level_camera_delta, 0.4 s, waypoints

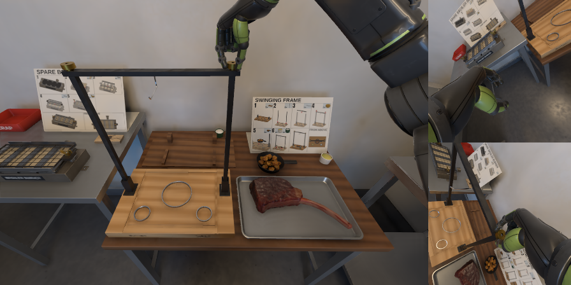R 42 137 448, 1 100 1, -64 0 77, 5, tips 7 33 124, 23 61 125, 7 44 70, -10 41 62, -22 41 56. L -577 412 74, 2 100 -1, 9 -2 -100, 42, tips 15 -18 124, 24 -75 125, 7 -76 125, -10 -40 66, -22 -39 60. Base. Head 0 41. Camera 1436, 0 65 76, 100 0 0

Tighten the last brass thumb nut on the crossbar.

R500500501500500500495t509502499i493501500m500500500r500500500l500500500 L500500500500500500501t500500500i500500500m500499500r500500500l501500499 B500500500
